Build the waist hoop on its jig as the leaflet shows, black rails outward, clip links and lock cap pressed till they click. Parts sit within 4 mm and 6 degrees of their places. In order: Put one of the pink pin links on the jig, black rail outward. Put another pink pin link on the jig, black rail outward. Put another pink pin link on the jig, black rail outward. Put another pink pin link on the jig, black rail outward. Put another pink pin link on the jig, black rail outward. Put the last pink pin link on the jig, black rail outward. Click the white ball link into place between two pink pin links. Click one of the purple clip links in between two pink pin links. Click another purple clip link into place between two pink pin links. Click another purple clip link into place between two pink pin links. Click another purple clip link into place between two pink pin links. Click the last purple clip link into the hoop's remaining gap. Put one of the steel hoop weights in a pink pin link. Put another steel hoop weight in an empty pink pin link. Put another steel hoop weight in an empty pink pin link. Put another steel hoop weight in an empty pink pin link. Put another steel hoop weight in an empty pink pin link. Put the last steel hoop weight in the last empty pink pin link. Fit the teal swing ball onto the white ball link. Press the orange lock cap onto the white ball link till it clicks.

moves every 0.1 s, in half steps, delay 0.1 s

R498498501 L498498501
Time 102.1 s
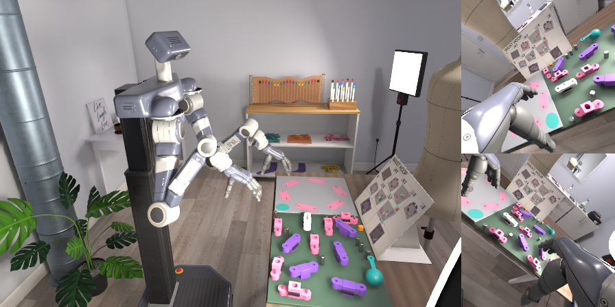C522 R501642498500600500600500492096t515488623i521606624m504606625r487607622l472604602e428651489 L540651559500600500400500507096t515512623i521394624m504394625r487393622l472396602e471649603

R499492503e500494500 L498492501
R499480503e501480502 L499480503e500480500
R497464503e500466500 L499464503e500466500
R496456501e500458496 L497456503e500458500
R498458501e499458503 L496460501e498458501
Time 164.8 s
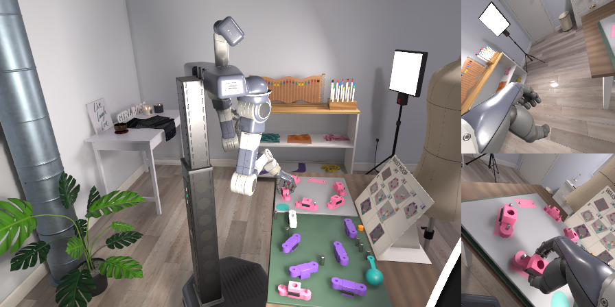C522 R559697600500600500600500509032t515522624i524569626m506569626r490542556l478542551e503643524 L510656717500600500409500458049t515485624i521421625m504421625r488421622l472419609e490644645

Rt500498500i500503500m500503500
R498500498t500498500i500504500m500504500
Rt500494500i500508500m500508500r500499502l500499501
R500496498r501497503l501497503
R500490498t500497500r500499506l500499504
R500472498r500499504l500499503
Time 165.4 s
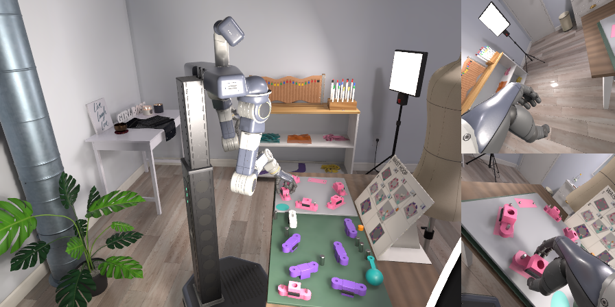C522 R559697600500600500600500510047t515515625i524577626m506577626r490541558l478540552e503643524 L510656717500600500409500458049t515485624i521421625m504421625r488421622l472419609e490644645

R498452494r500500503l500501504
R496434476500508500500r500500502
R493430451500518500500r500500502
R489454415500530500500r500500502l500500501
R487482383500540500500r500500502
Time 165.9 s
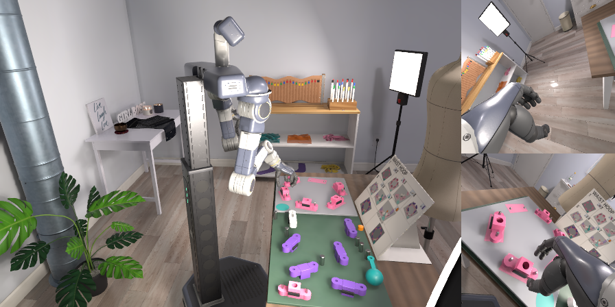C522 R558684595500600500600500503049t515515624i524579626m506579626r490540563l478540557e500642522 L510656717500600500409500458049t515485624i521421625m504421625r488421622l472419609e490644645

R484496369500544500500r500500502
R484500369500546500500l501500501e425450453
R484502369500548500500
R484502369498546500500l501499501
R484500369498546500500
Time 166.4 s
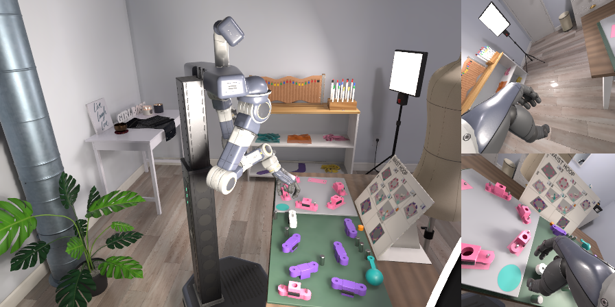C522 R555682561500600501593501463049t515515624i524579626m506579626r490540566l479540559e480630509 L510656717500600500409500458049t515485624i521421625m504421625r488421622l472419609e490644645

R484500371498546500500
R486500371498546500500e448454503
R486500371500546500500e457460509
R486500369500546500500e463470518
R484500369498546500500e472482524
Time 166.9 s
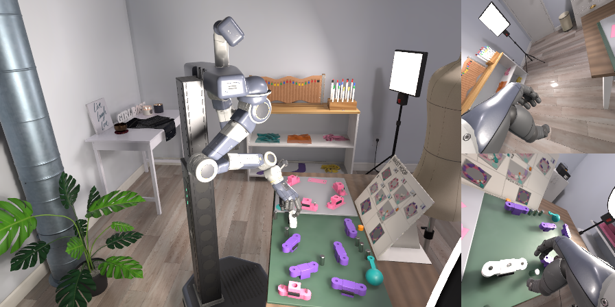C522 R551682526499600501568501427049t515515624i524579626m506579626r490540566l479539559e464616509 L510656717500600500409500458049t515485624i521421625m504421625r488421622l472419609e490644646

R484500371498546500500e484496525
R486500371498546500500e496510524
R486502371498546500500e509524521
R486500371498546500500e521534515
R486500369498546500500e534542508
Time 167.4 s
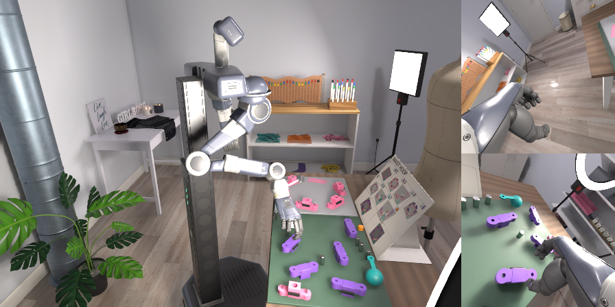C522 R547682490500600501531501405049t515515624i524579626m506579626r490540566l479539559e461616515 L510656717500600500409500458049t515485624i521421625m504421625r488421622l472419609e490644646

R486500369498546500500e546546501
R484500369498546502500e557550494
R486500373498544502500e565546482
R487506387498540500500e564536472
R490514407498534500500e554522467
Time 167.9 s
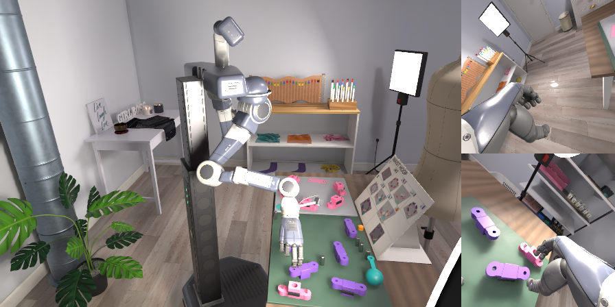C522 R543682455500600501488501401049t515515624i524579626m506579626r490540566l479539559e474628513 L510656717500600500409500458049t515485624i521421625m504421625r488421622l472419609e490644646

R494526441498522500500
R498530474498510500500
R499520490
R498506498
hold
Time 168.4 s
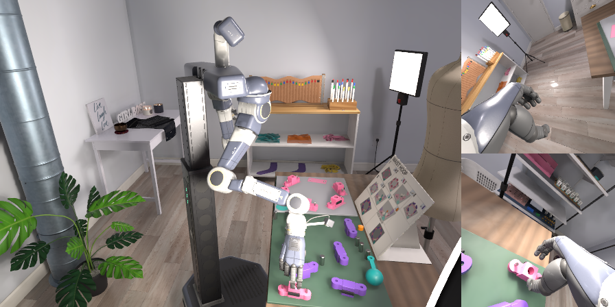C522 R541688441500600501471501404049t515515624i524579626m506579626r490540566l479539559e482631509 L510656717500600500409500458049t515485624i521421625m504421625r488421622l472419609e491645646

hold
hold
hold
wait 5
R494512502
R490526503500498502500
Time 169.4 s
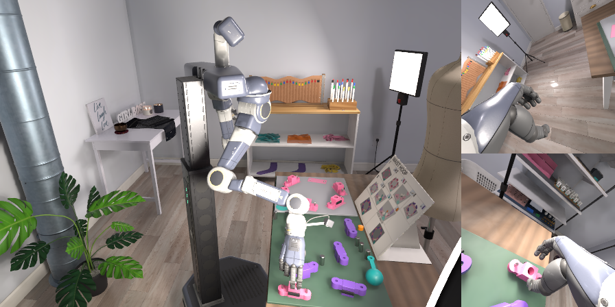C522 R541688441500600500471500404049t515515624i524579626m506579626r490540566l479539559e482631509 L510656717500600500409500458049t515485624i521421625m504421625r488421622l472419609e491645646

R492538503
R496542500
R498538500
R498528500
R500516500
